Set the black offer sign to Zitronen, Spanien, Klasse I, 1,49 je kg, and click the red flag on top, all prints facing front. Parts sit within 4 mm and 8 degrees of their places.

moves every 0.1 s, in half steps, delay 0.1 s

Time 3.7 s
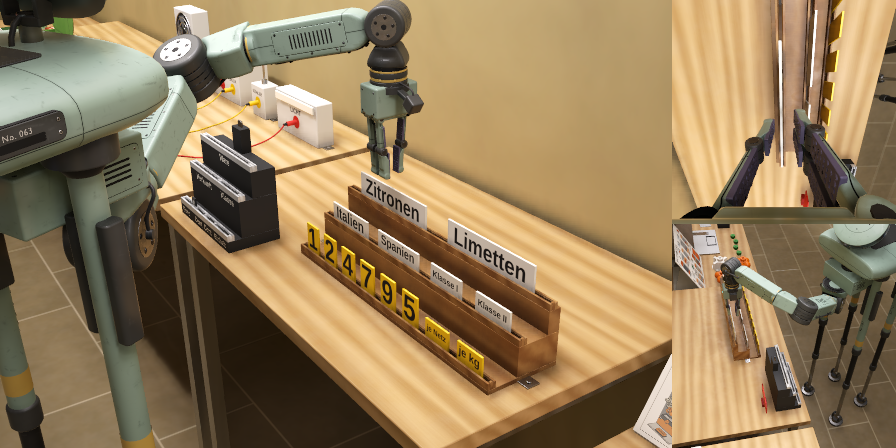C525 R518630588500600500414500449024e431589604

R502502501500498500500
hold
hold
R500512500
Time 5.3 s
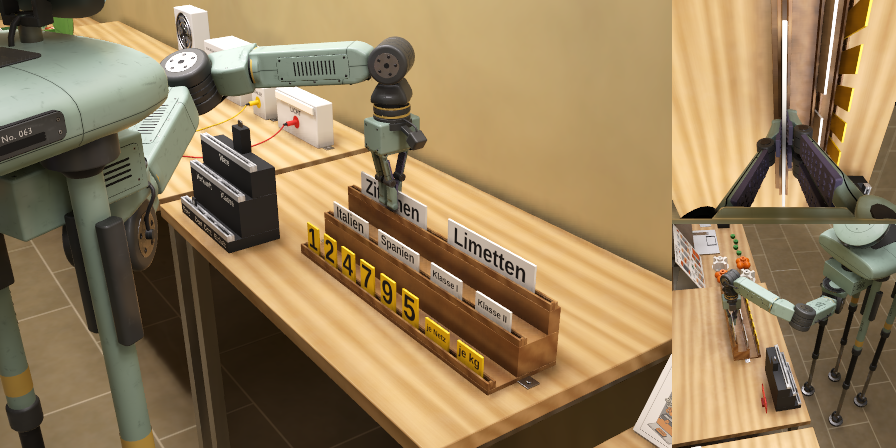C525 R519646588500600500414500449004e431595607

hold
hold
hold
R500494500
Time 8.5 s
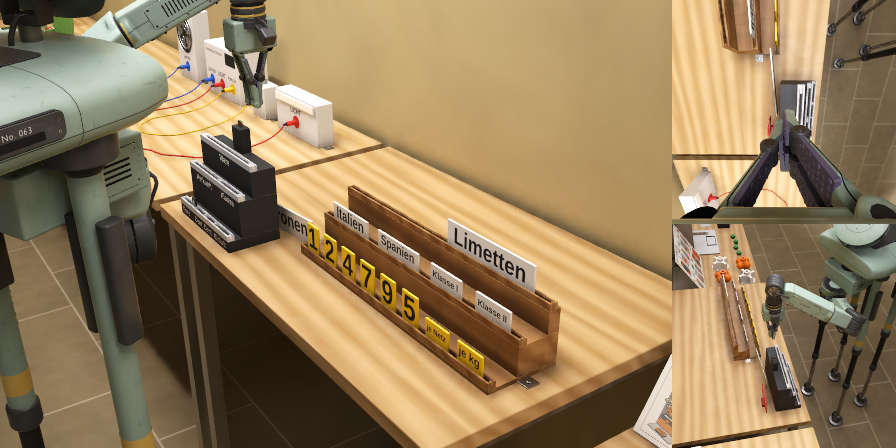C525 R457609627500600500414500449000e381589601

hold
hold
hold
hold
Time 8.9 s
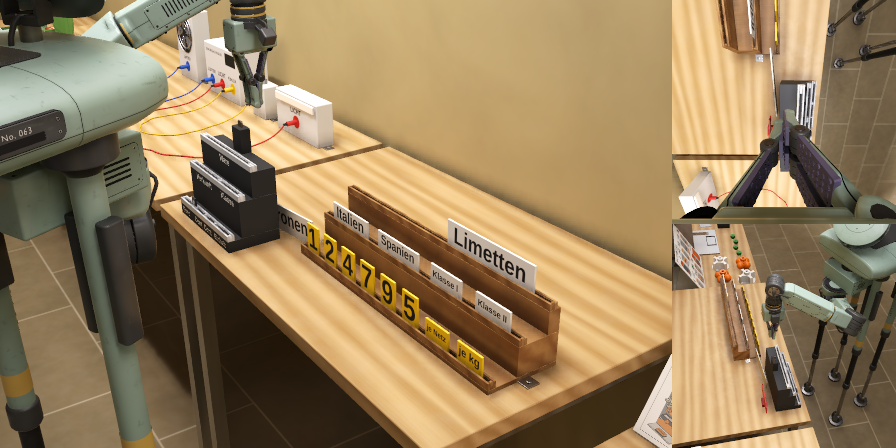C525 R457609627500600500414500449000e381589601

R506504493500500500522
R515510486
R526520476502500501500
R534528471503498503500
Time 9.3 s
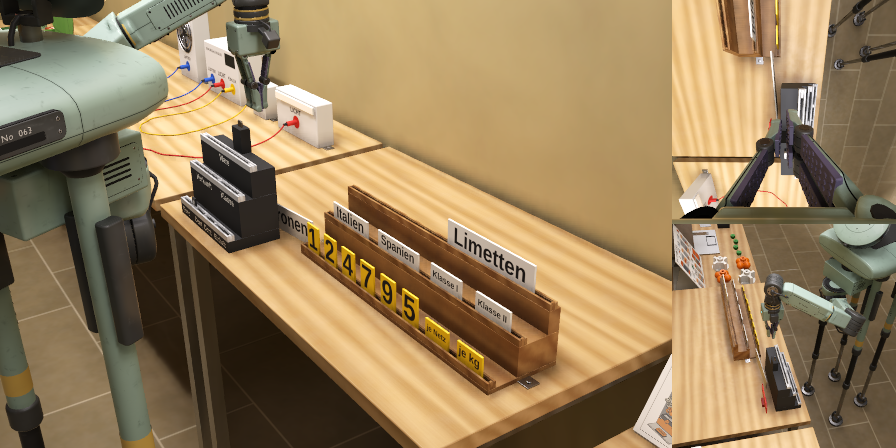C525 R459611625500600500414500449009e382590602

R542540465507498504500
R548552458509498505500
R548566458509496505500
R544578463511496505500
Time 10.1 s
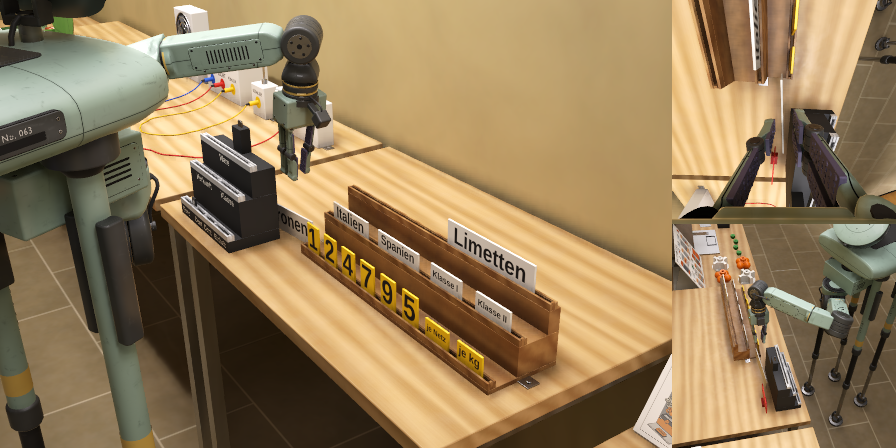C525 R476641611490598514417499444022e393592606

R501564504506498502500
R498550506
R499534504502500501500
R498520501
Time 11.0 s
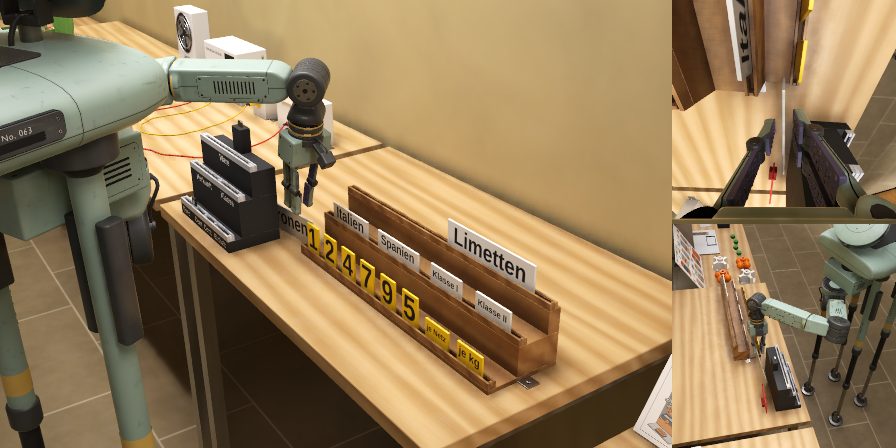C525 R476656612488598518418500443022e394598609

R496546507
R495548509
R496536507
R496524505
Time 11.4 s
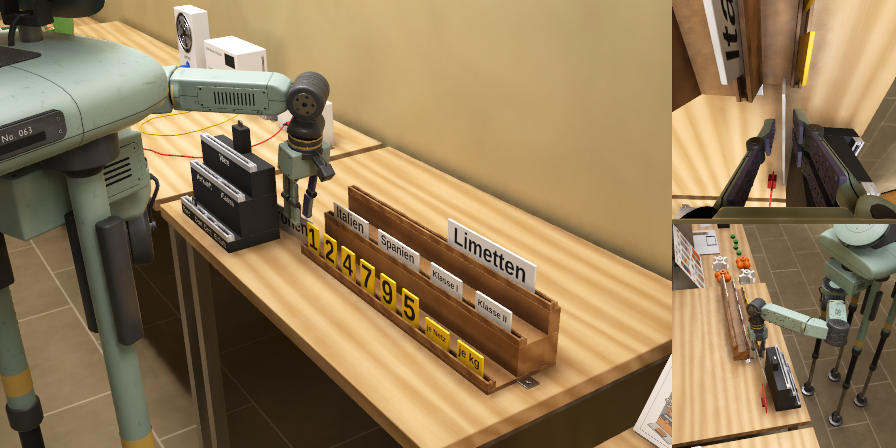C525 R476663613488598518418500443022e393601610

R497518503500500500478
R498510501
hold
R500500500
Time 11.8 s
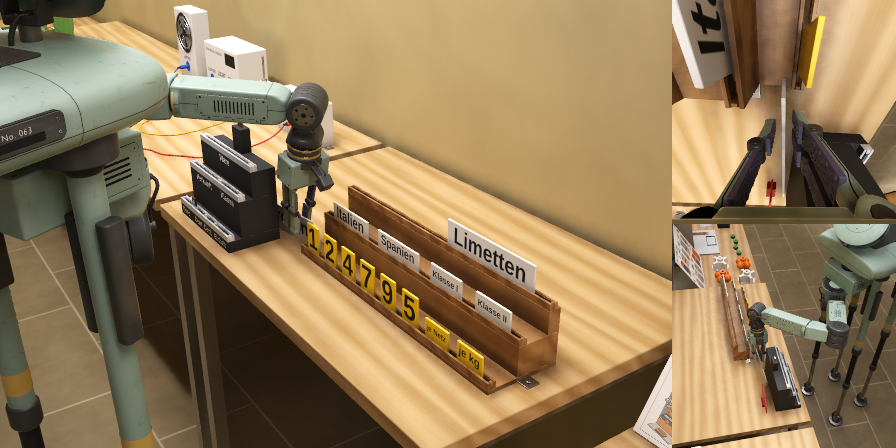C525 R475667614488598518418500443015e392603610

hold
hold
hold
hold
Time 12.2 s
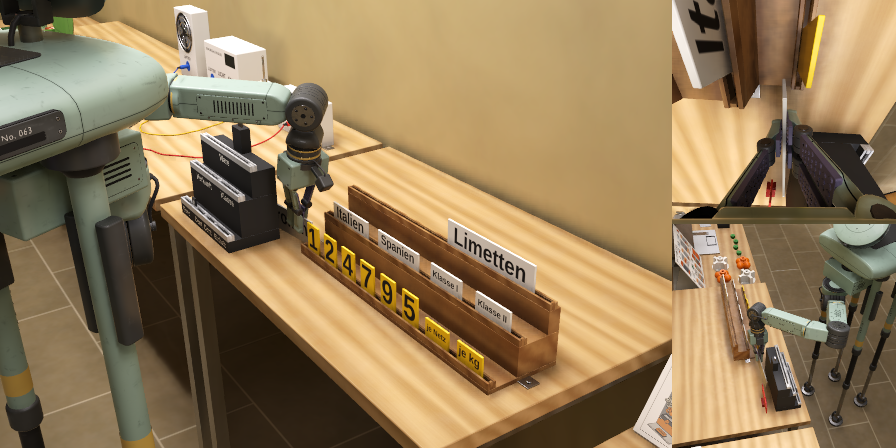C525 R475667614488598518418500443003e392603610

R500492500
R500480500
R501462498
R501448498
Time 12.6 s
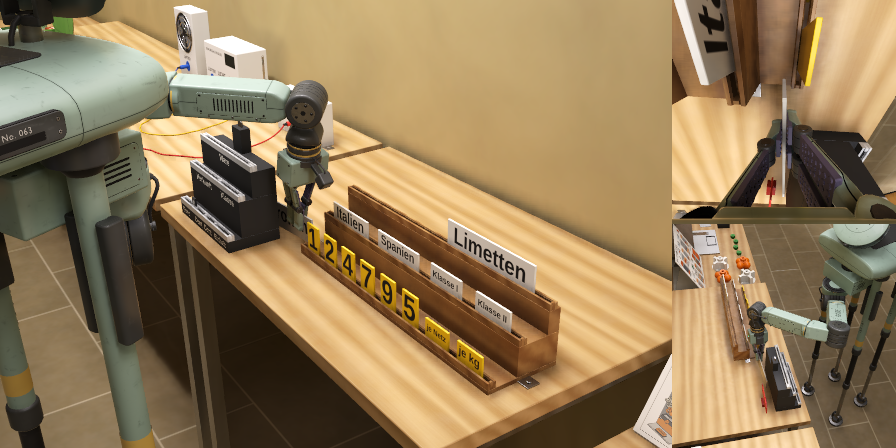C525 R475665614488598518418500443003e392602610

R502432499
R504416499
R504406499501502502500
R504398499
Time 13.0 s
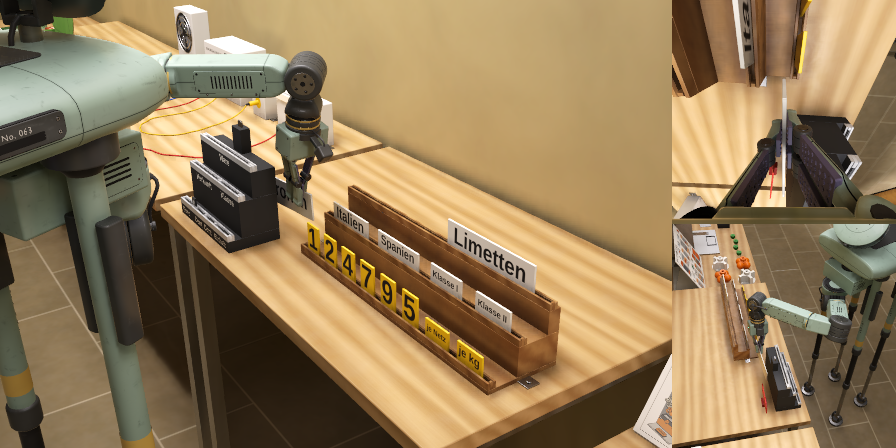C525 R476651614488598518418501443003e393596607

R504392499503504503500
R500394500503506503500
R489398501503506503500
R473402506503506503500
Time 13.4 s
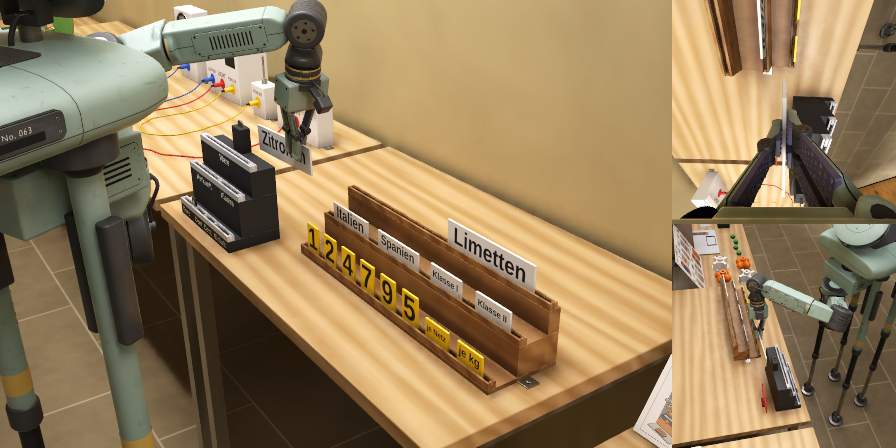C525 R476627614487597520416500446003e395585603

R449418518
R427438528502502501500
R413472539
R410502544
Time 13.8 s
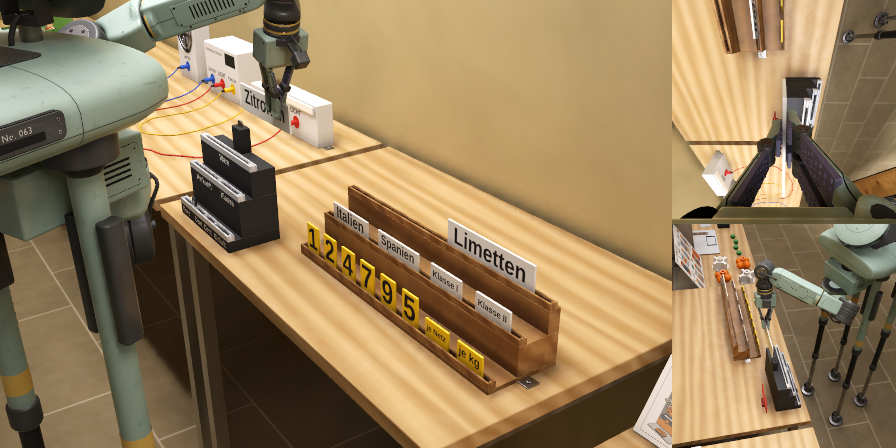C525 R466609617488597522414501449003e388580598

R422528543
R443544537
R465550525
R483546514
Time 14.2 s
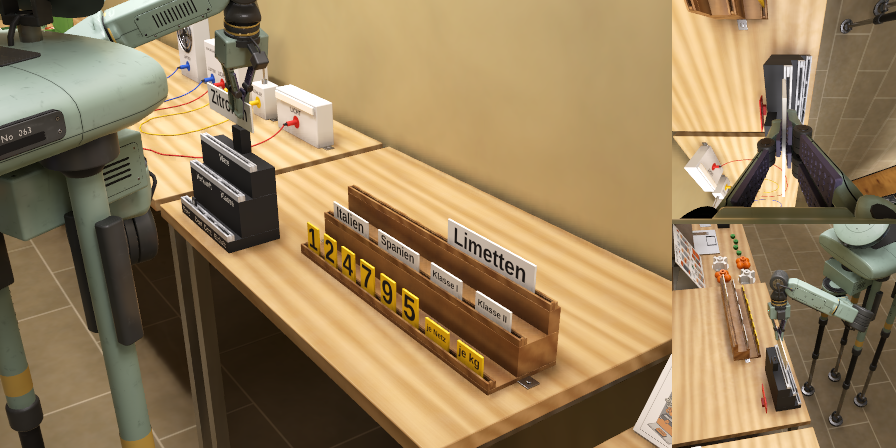C525 R448615627487597522414500449003e372588597

R491536508
R497522503
R498510501
hold
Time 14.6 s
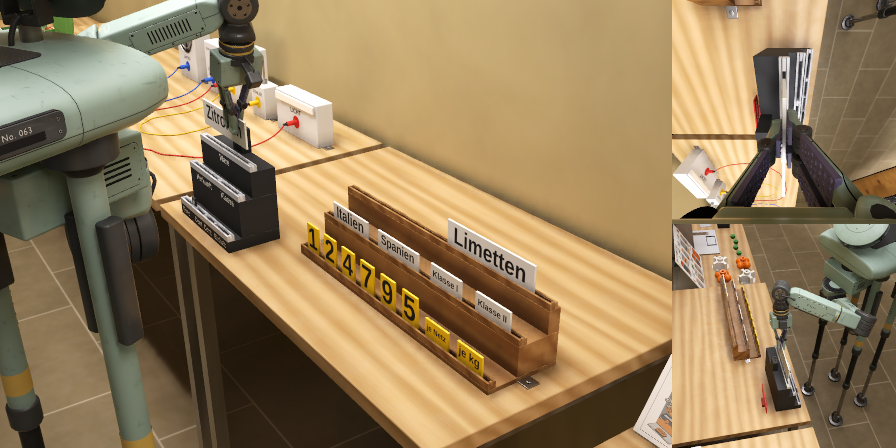C525 R446621628487597522414500449003e370591597

R500500500
hold
hold
R500508500
R500518500498500501500
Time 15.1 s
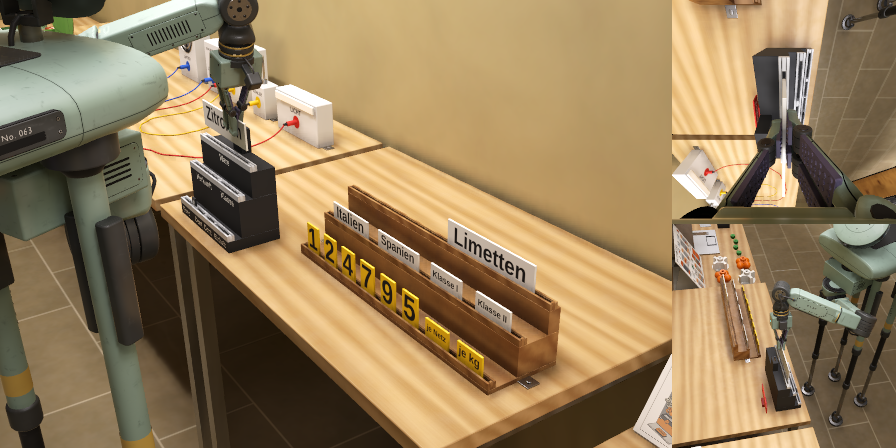C525 R446622628487597522414500449003e370591597

R500524500
R502524499
R501520498
R500518500
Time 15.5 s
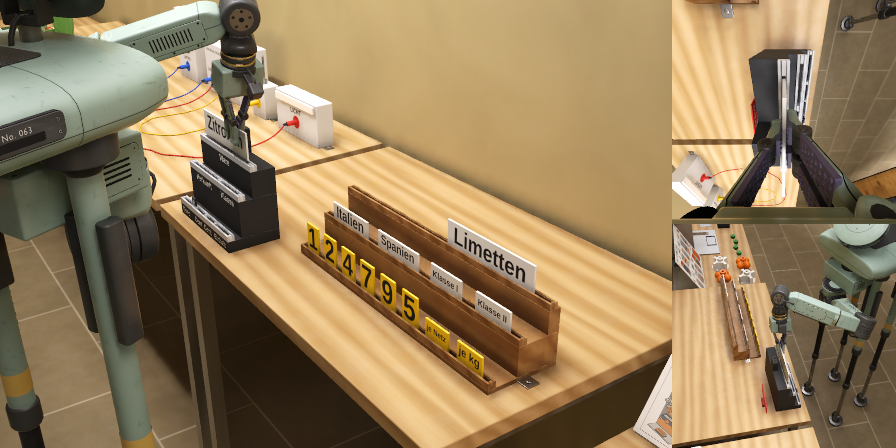C525 R446627628486597521414499449003e370593598

R499516502e495498496
R500514500e496488493
R500508500e497484491
R500504500e497482489
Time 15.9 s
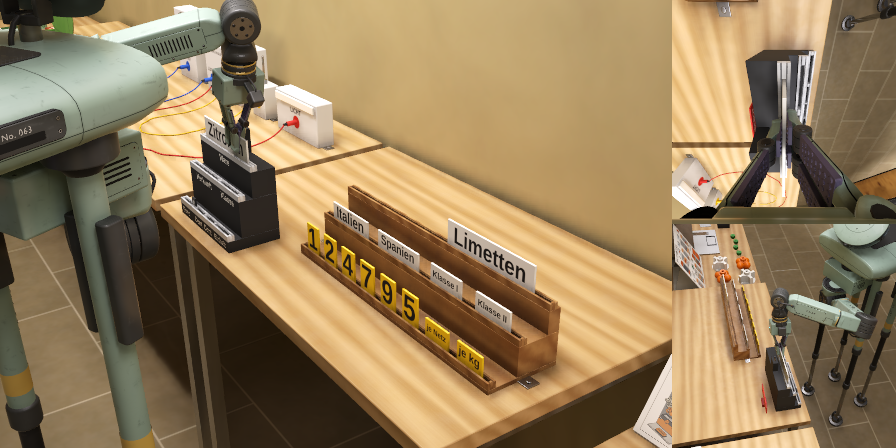C525 R446630628486597521414499449003e369593597

hold
hold
hold
R500500500500500500510
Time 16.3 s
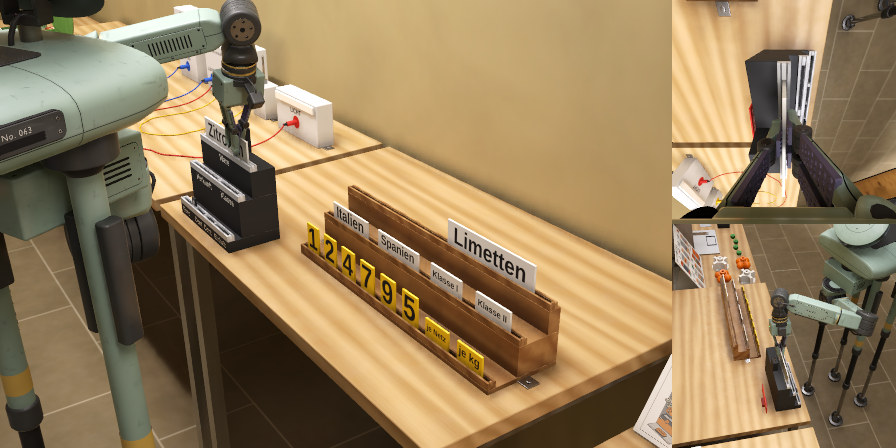C525 R446630628486597521414499449003e369591596

R500500500500500500503
hold
hold
hold
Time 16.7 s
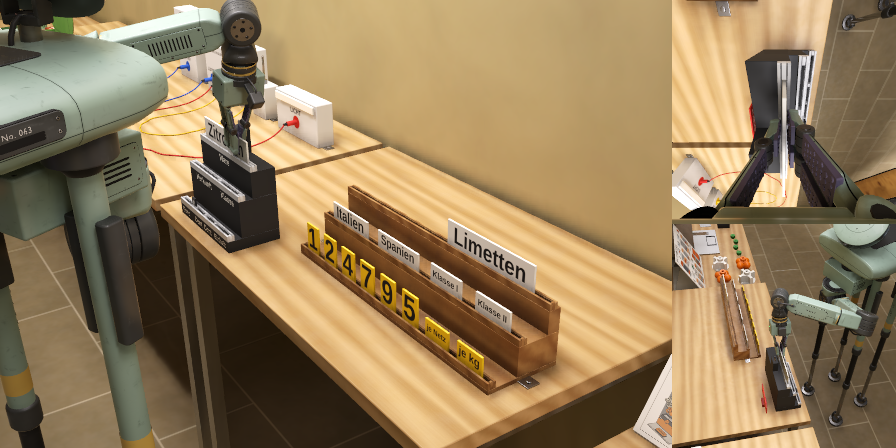C525 R446630628486597521414499449008e369591596

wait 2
R500492500
R500484500
R500474500
R500466500
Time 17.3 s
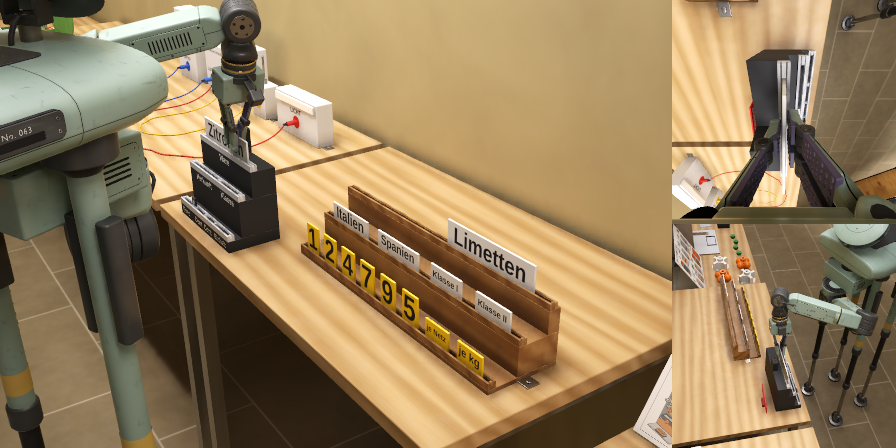C525 R446629628486597521414499449008e369590596

R500458500
R503456497
R520460483
R540470464498500499500
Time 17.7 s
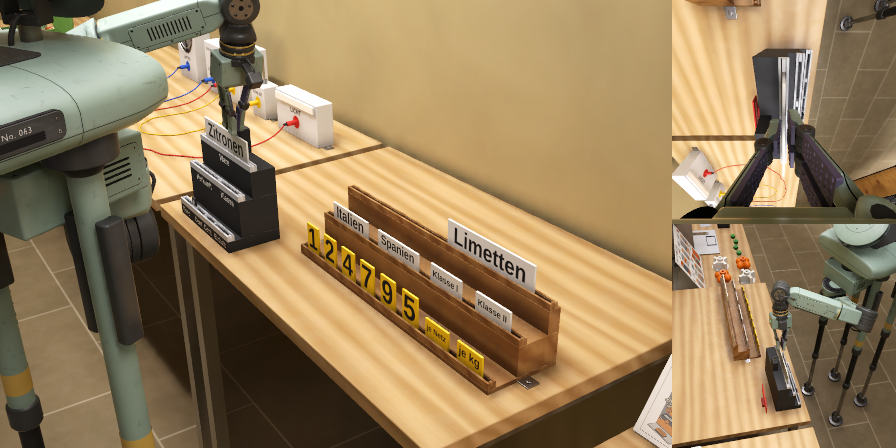C525 R447620628486597521414499449008e371586595

R558486446497500497500
R573500432495500496516
R578512428495500496500
R578518428493500496500
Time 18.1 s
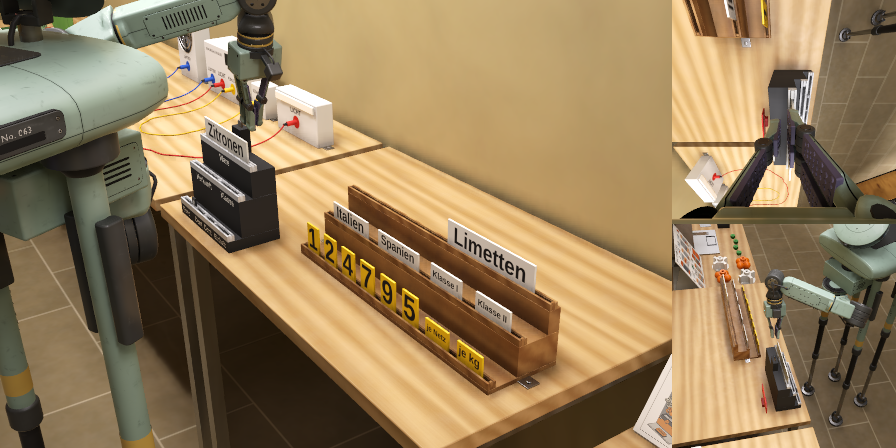C525 R461617615488598519414499449010e383581597

R576520429491500495500e562504523
R576522427491500495500e570518530
R576526429492500493500e570514523
R578528429492500493500
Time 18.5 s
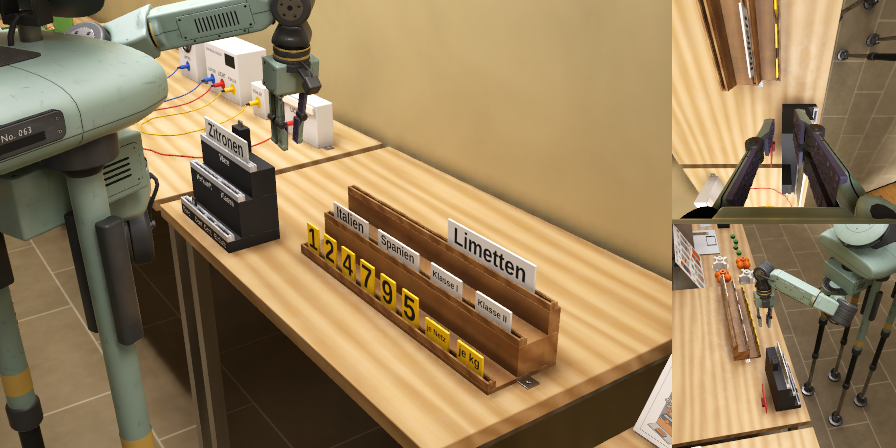C525 R476621601491599514414499449024e394582601

R575528431492500493500e576518519
R575530433492500493500e581534522
R575534431492500493500e581528514
R573536432493500496500
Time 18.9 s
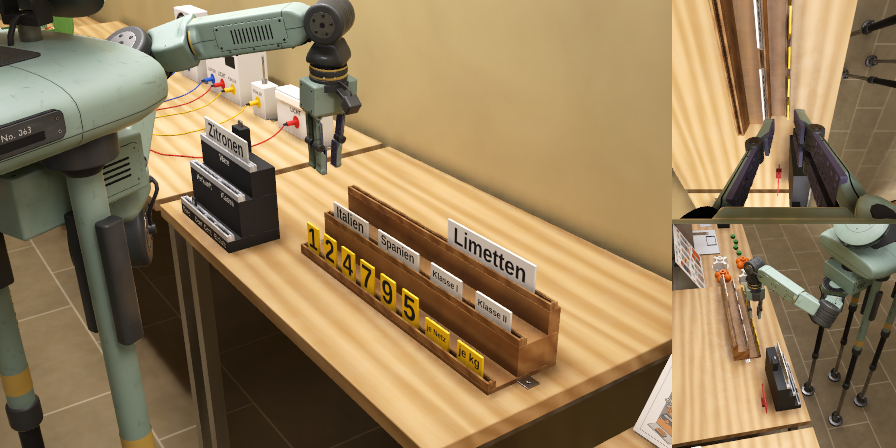C525 R493627585495600508414500449024e411586605

R573536432493500496500
R573540432493500494500
R565540442493500494500e573538501
R554540452e568548504
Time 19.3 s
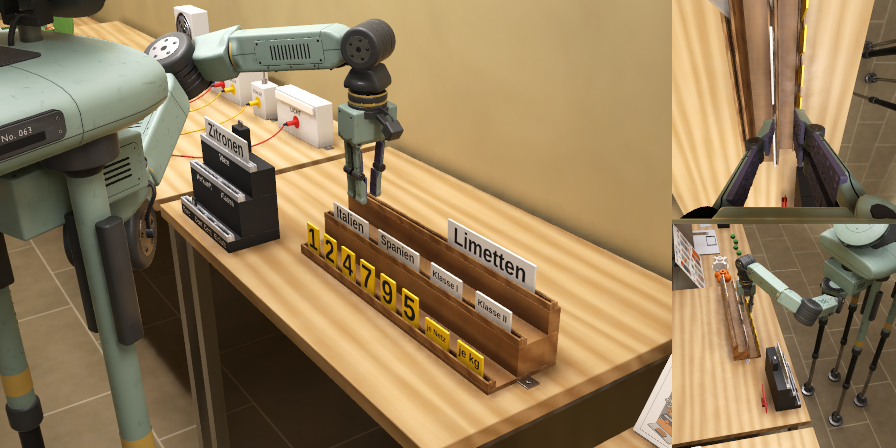C525 R509635570497600503414499449024e429588604

R543538463497500497500
R530532471
R517526484499500498500
R508518494
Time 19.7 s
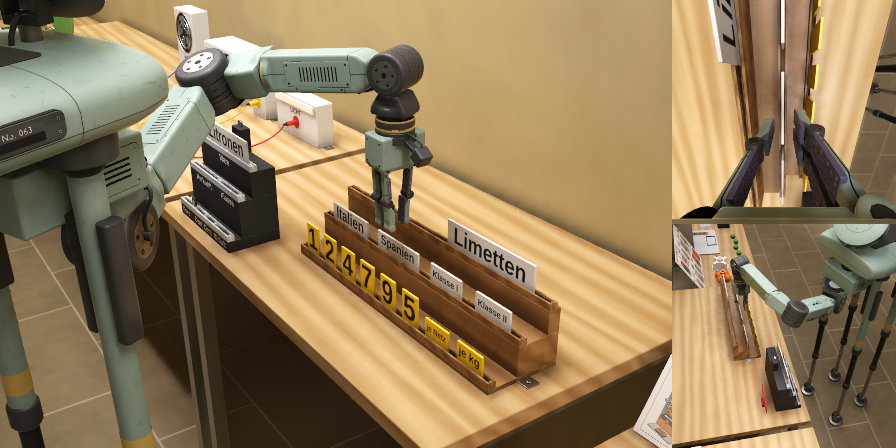C525 R518644561499600501414499449024e441595604

R502510499
hold
hold
R498512499
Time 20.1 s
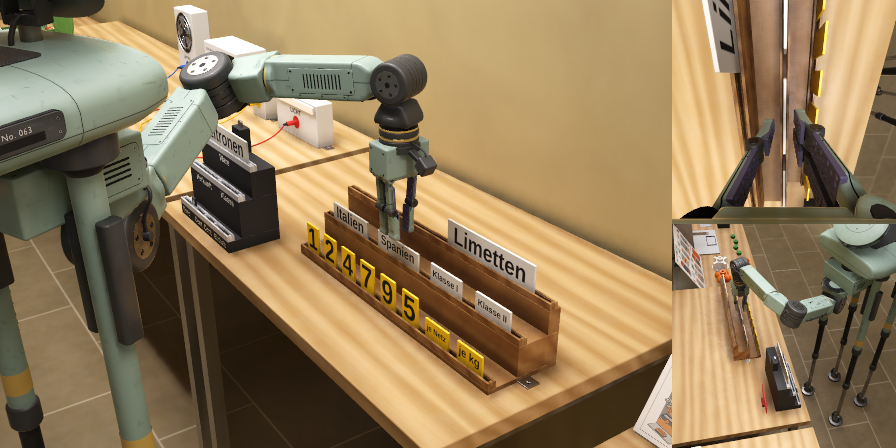C525 R520646560500600500414500449024e442597604

R498528499
R499534502
R499532502
R500526500
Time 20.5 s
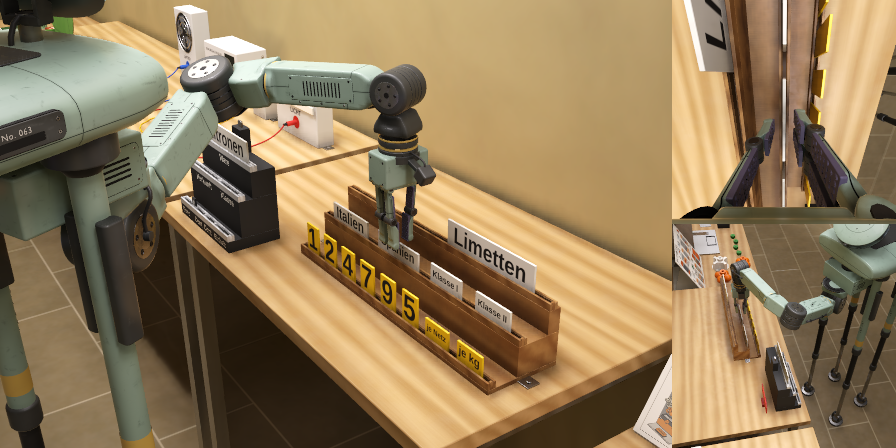C525 R519651560500600500414500449024e441599605

R500518500500500500476
R500510500
R500504500
hold
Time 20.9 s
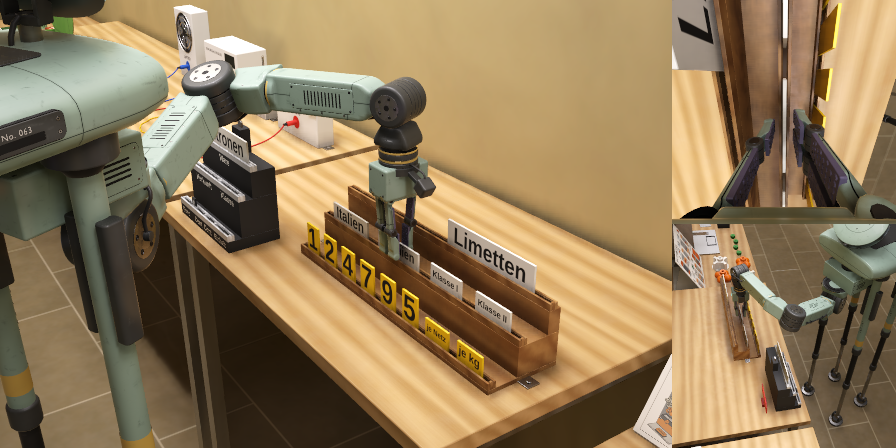C525 R519655560500600500414500449021e442601605

hold
hold
hold
hold
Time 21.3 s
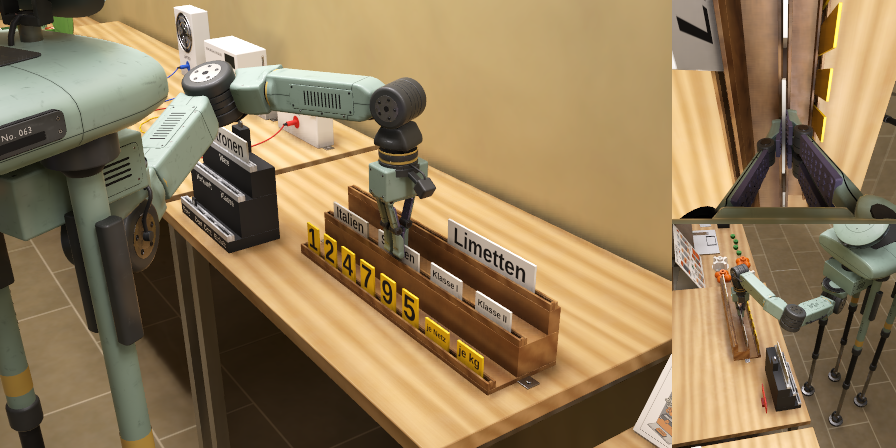C525 R519655560500600500414500449003e442601605

hold
R500494500
R500486500
R500474500
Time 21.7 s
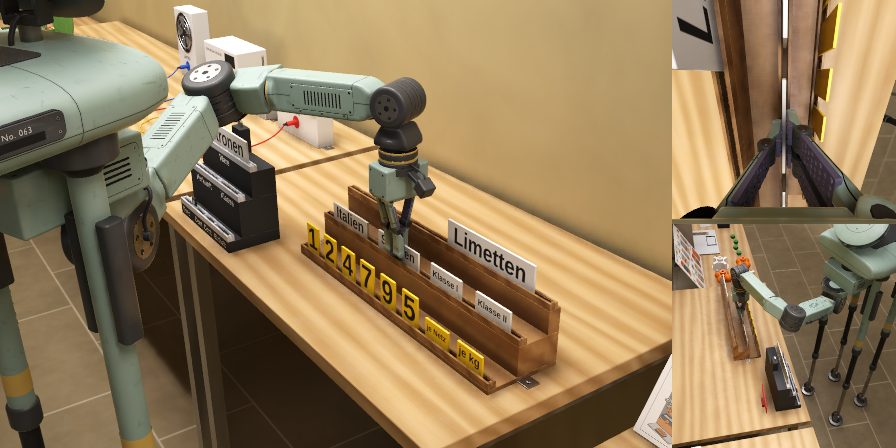C525 R519655560500600500414500449003e442600605

R498464499
R487454496
R473446494
R456436499
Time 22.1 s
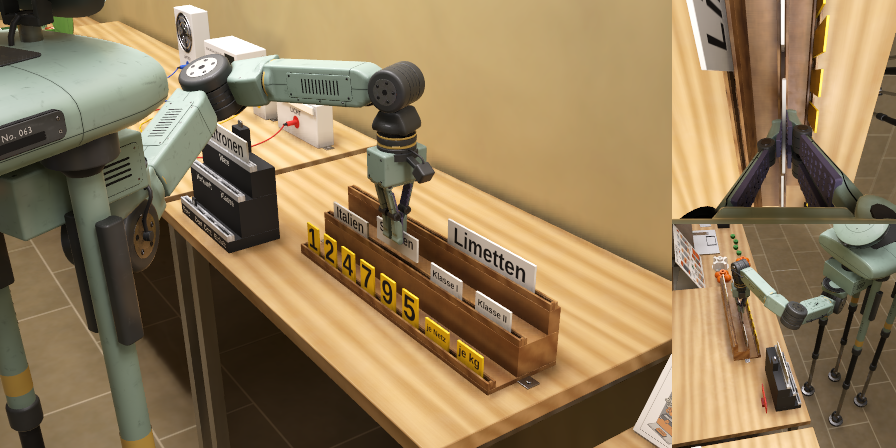C525 R518647560500600500414500449003e440597604

R445432509500500500500
R433432522
R424436531500500500500
R418444542
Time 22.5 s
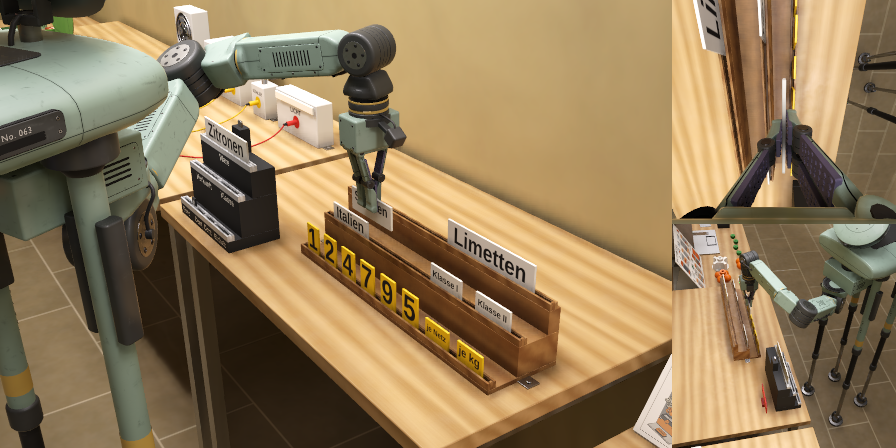C525 R506633562501600501414501449003e429591605

R416450550
R414458556
R415464560
R416470563502500501500e406506495
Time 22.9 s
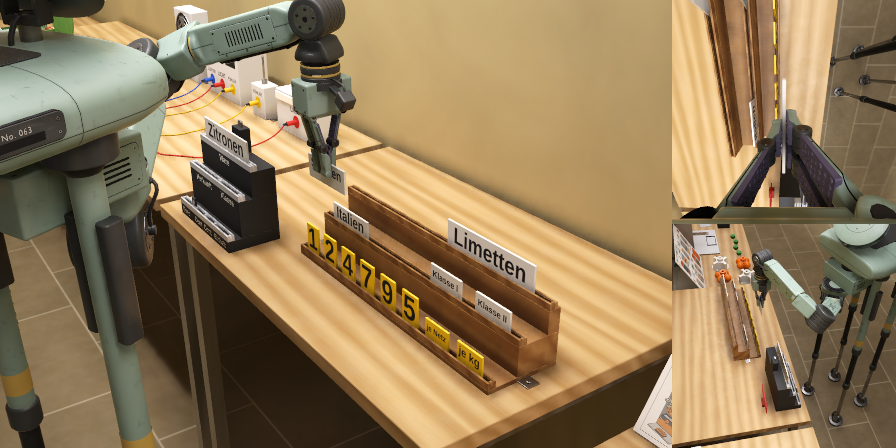C525 R488621572502600501414502449003e410591607

R418476565e400496485
R417480569e397492475
R418484571500500500500e402498471
R422488572e410500467
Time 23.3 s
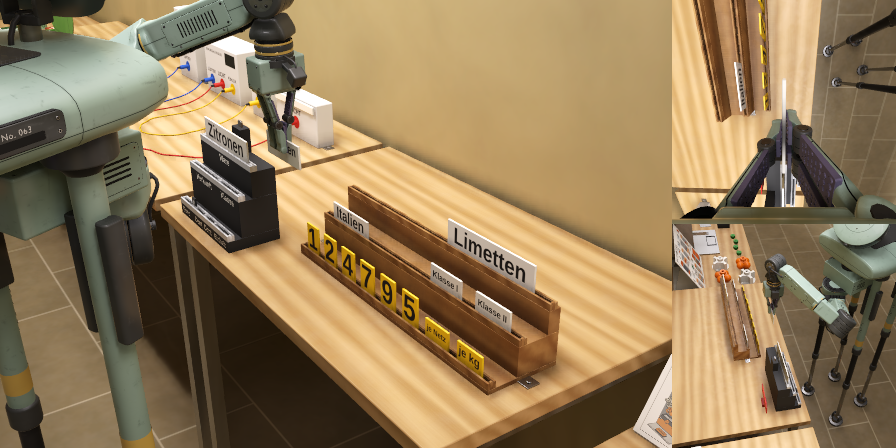C525 R467615588502600501414502449003e383591603

R423492575e416496460
R423498575502500501500e420490453
R425502576e432500461
R426506578e441498461
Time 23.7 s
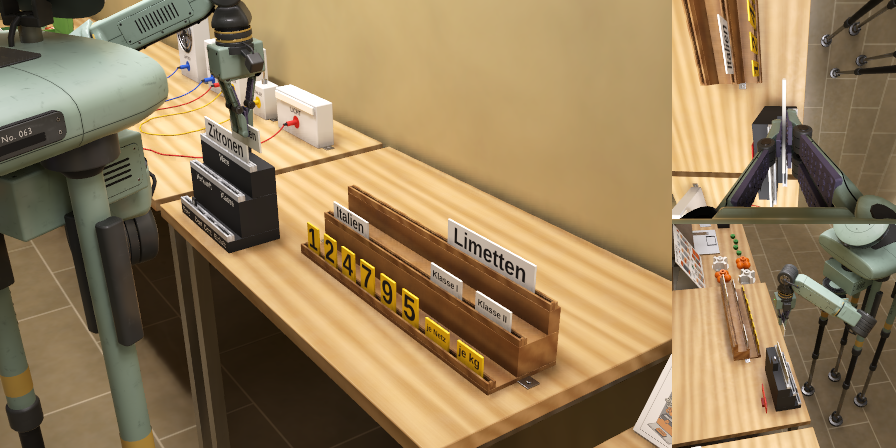C525 R452614603503600501414503449003e369591596

R430512581e451506469
R433518582502500499500e460508473
R437524583e468506476
R441534585e476516489
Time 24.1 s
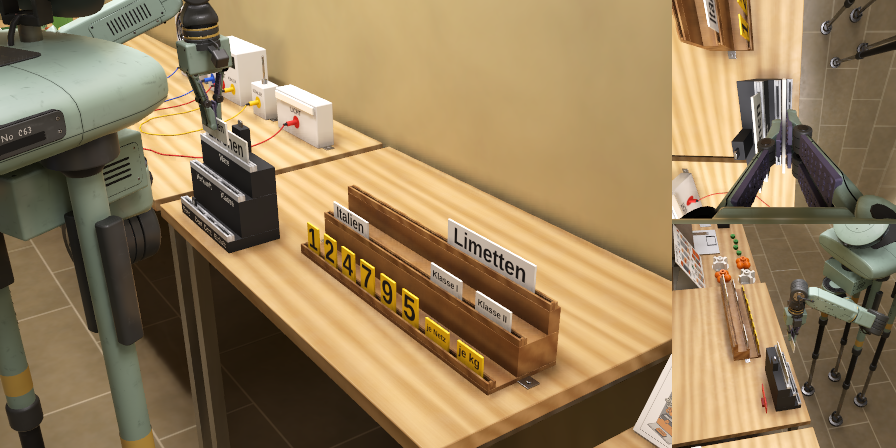C525 R436616620503600501414504449003e358592589

R453544580
R470554572
R484560560502500501500
R499556544e502512507
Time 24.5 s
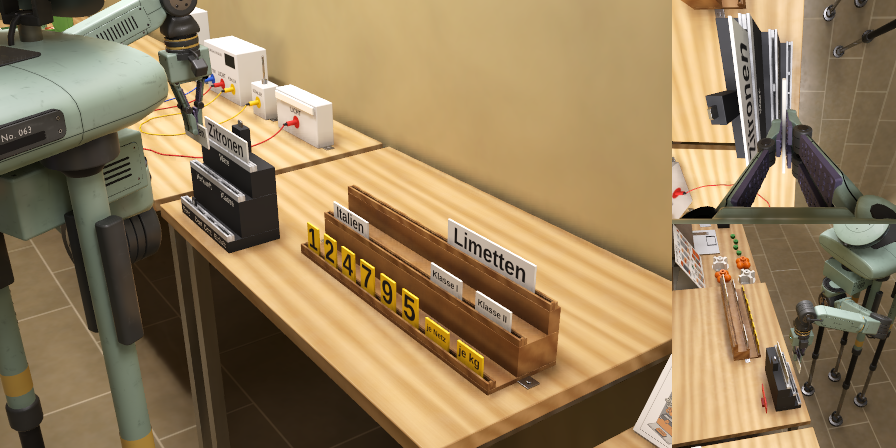C525 R425625638504600501414504449003e354598589

R510546528e504492499
R512530514e504494501
R510520507e503500503
Re501504502
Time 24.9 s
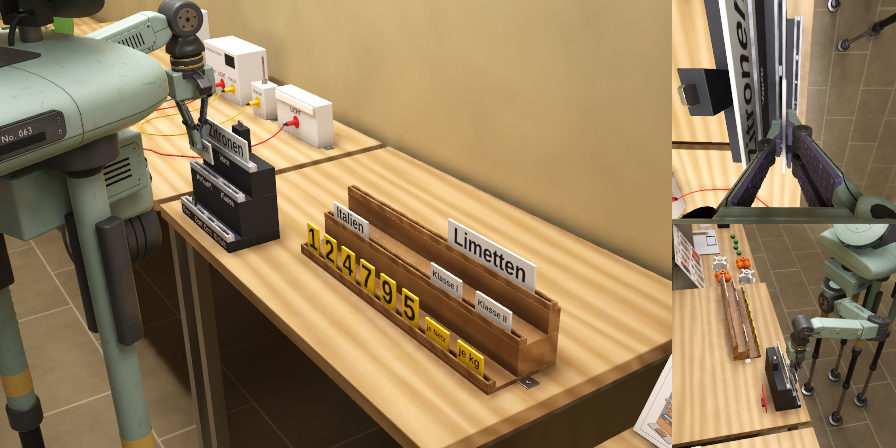C525 R426635645503600502414504449003e355598590

hold
hold
hold
R502510501
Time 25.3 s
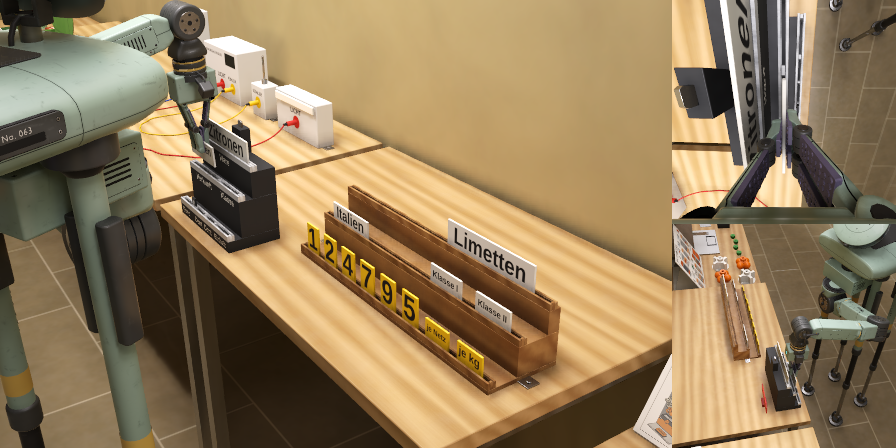C525 R426636645504600503414504449003e355599590

R502520501
R502526501
R502524501
R502520501
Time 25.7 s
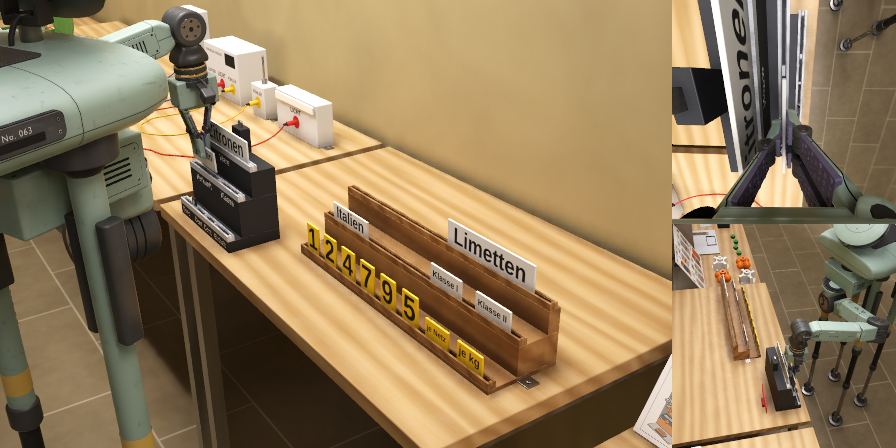C525 R427640645503600502414504449003e355601591

R500518500501500498500
R500516500
R500514500
R500508500
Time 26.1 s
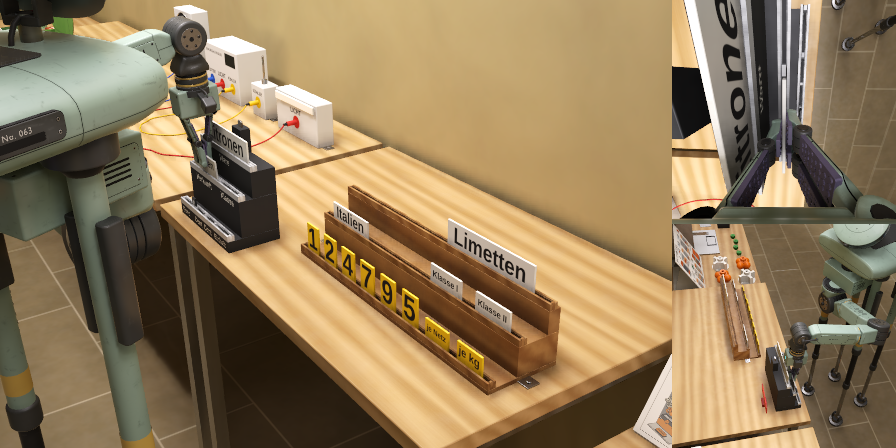C525 R427645645504600503414505449003e354603591

R500504500
hold
hold
R500500500500500500510
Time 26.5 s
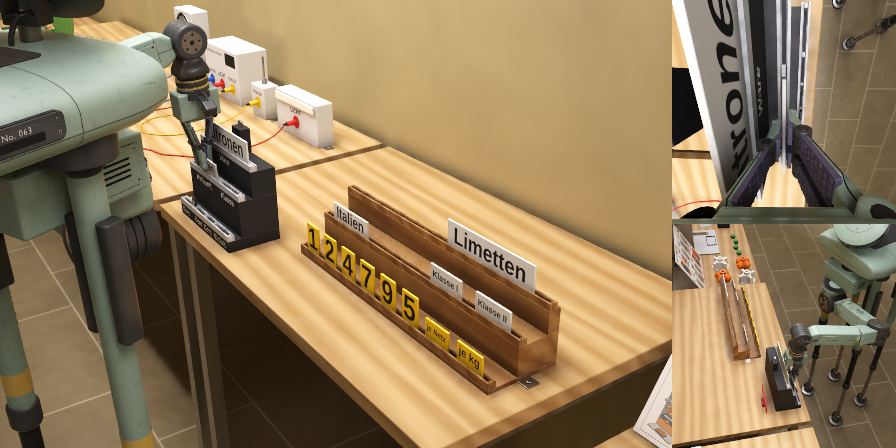C525 R427645645504600503414505449003e354604591

R500500500500500500503
hold
hold
hold
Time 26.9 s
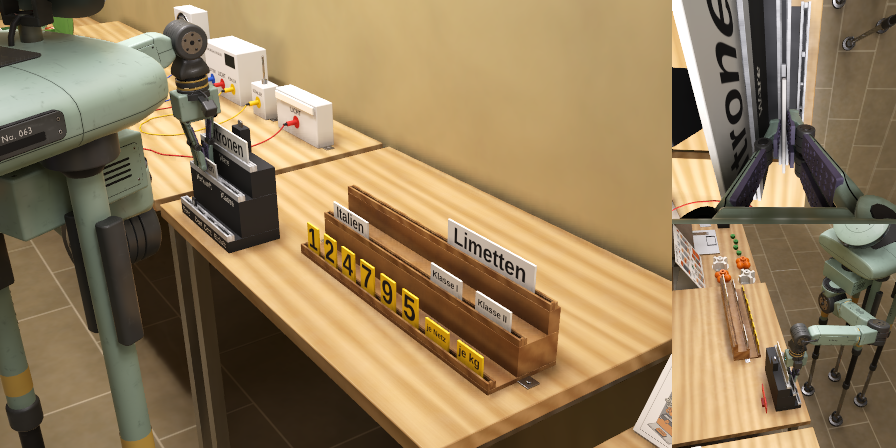C525 R427645645504600503414505449008e354604591

hold
hold
hold
hold
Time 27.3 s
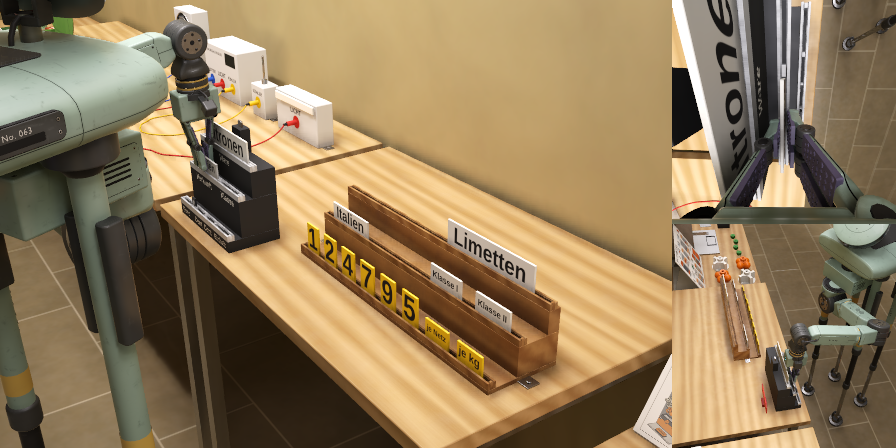C525 R427645645504600503414505449008e354604591

R500490500
R500478500
R500464500
R501452498
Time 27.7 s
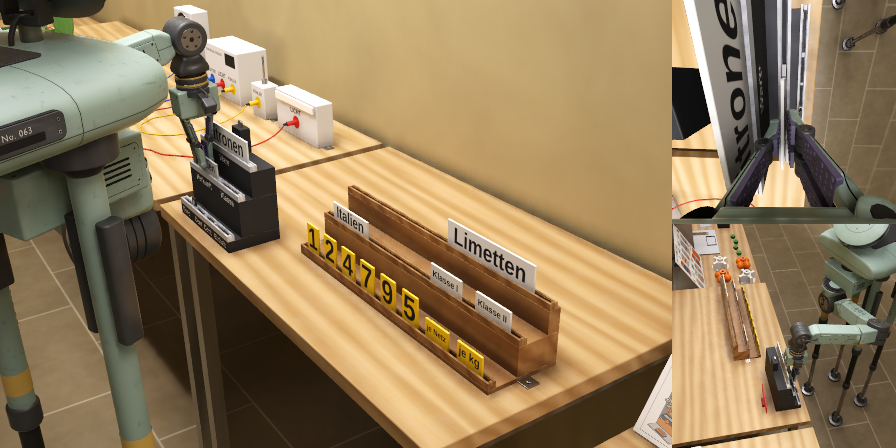C525 R427643645504600503414505449008e354602591

R501440490
R502434480
R517432459
R534434441499500502516
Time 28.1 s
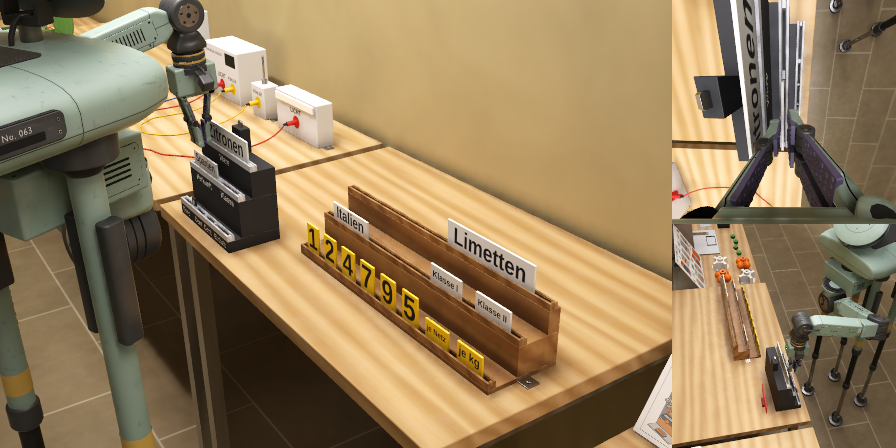C525 R427631643504600503414505449008e356597589

R552446430
R562462427e525474506
R566474426e530490517
R569482425e534490519
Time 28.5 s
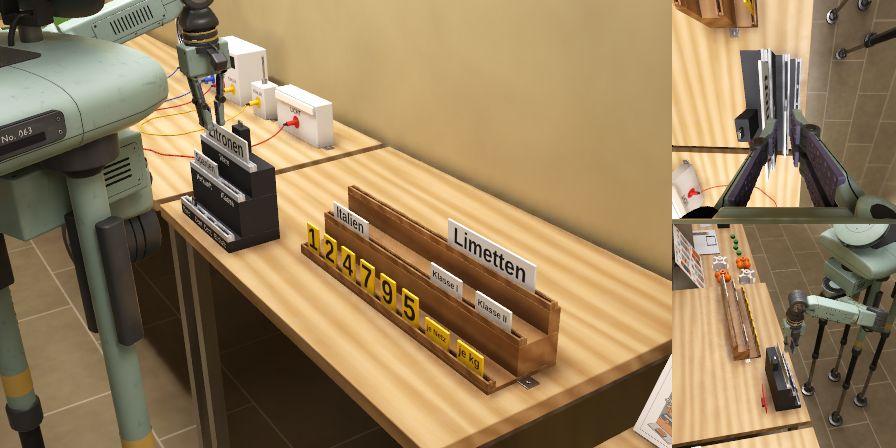C525 R437619629503600503414504449021e360589588

R571488423498500501500
R571492423
R573496426
R574500428e556496529
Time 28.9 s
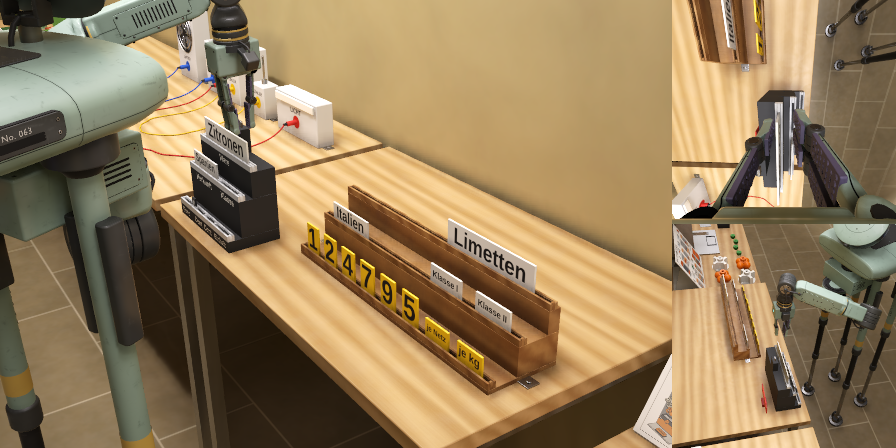C525 R455615610502600503414503449024e371583592

R574504426498500499500e564498532
R574508428e568500531
R574508426498500499500e577500529
R574510428e583506529
